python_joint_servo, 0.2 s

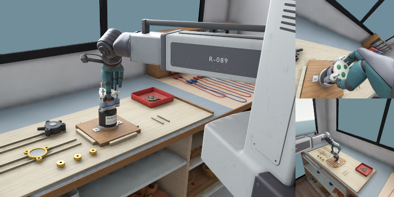R joints -36 86 89 -31 -63 57, 623 320 171, 0 -1 -100, 97 -22 1, 52, tips 14 13 122, 21 81 123, 4 79 123, -12 72 120, -28 74 107. Torso joints 710. Base. Camera -399 533 572, 87 -31 -38, -32 -95 3
arm.servo_j([-0.622, 1.502, 0.089, -0.538, -1.103, 0.995])
arm.gripper.move(0.052)
arm.move_thumb(0.014, 0.013, 0.122)
arm.move_index(0.021, 0.081, 0.123)
arm.move_middle(0.004, 0.079, 0.123)
arm.move_ring(-0.012, 0.072, 0.120)
arm.move_little(-0.028, 0.074, 0.107)
torso.move(0.710)
base.move(0.000, 0.000, 0.000)

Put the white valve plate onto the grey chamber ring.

arm.servo_j([-0.622, 1.476, 0.090, -0.545, -1.080, 1.011])
arm.gripper.move(0.037)
arm.move_thumb(0.016, 0.031, 0.118)
arm.move_index(0.021, 0.068, 0.122)
arm.move_middle(0.004, 0.072, 0.122)
arm.move_little(-0.028, 0.075, 0.107)
